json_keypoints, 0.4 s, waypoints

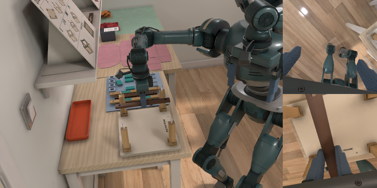R 500 -207 177, -1 0 -100, -57 -82 1, 21. L 450 214 398, 0 0 -100, 0 -100 0, 110. Base. Camera 1086 547 840, -51 -66 -55, -76 65 -8
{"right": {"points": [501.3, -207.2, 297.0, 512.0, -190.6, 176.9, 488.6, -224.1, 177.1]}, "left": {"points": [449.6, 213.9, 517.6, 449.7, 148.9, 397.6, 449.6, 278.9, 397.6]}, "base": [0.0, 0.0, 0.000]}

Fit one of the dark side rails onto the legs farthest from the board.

{"right": {"points": [542.1, -135.5, 295.4, 547.9, -127.1, 175.4, 536.4, -143.5, 175.4]}, "left": {"points": [449.5, 213.9, 518.0, 449.6, 148.8, 398.1, 449.6, 278.8, 398.0]}, "base": [0.1, -0.1, 0.000]}
